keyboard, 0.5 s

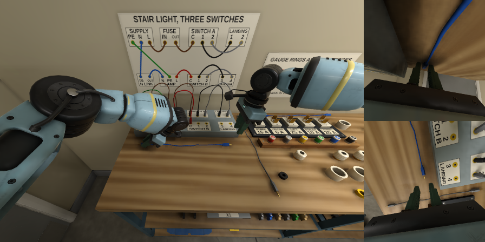R 230 357 353, -9 100 0, 0 0 100, 23. L -167 452 356, -73 68 0, 0 -1 -100, 19. Base. Head 0 42. Camera 470, 0 67 74, 100 0 0

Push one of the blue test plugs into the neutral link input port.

L> a2 f2 x19
